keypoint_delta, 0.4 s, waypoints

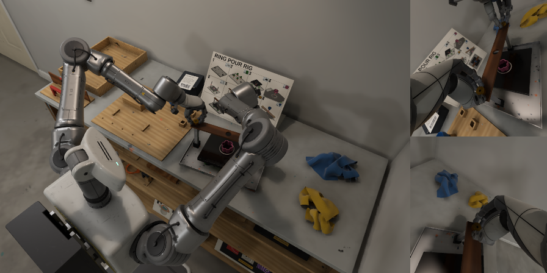R 230 960 769, 0 100 1, 74 1 -68, 17, tips 16 34 134, 26 68 135, 6 68 134, -11 45 62. L -45 960 888, -1 100 1, -94 -1 -35, 18, tips 16 -33 134, 26 -68 135, 7 -68 135, -10 -44 62. Base. Camera 2002, 0 77 64, 100 0 0

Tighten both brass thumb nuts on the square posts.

R500500500494500500505500499t500499500i500501500m500501500r500499503 L499499502500500491505500501t500502500i500499500m500498500r500501503 B500500500
